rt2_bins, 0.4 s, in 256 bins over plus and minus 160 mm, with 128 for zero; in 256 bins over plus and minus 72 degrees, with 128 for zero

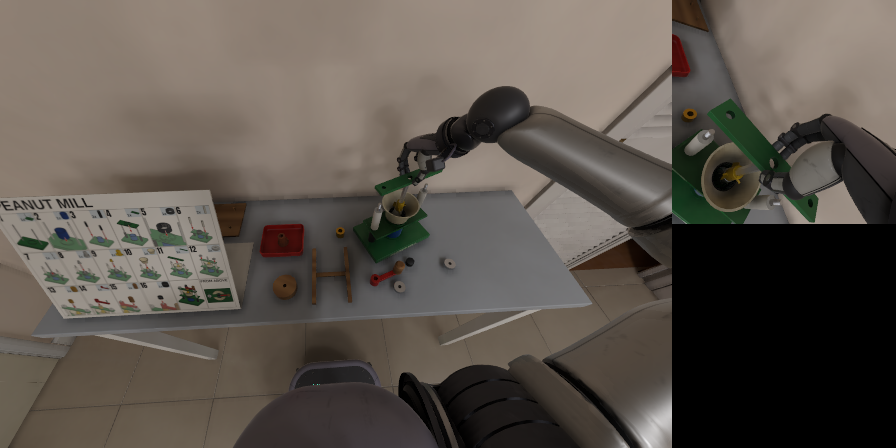R 490 -196 235, -1 -1 -100, 91 40 -1, 23, tips 13 20 104, 20 56 105, 5 56 105, -9 36 47. Base. Head -4 54. Camera 124 -7 573, 59 -4 -81, -7 -100 0

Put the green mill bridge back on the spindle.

0 129 128 113 128 128 128 228 128 128 128 128 128 128 128 128 128 128 128 128 128 128 128 128 128
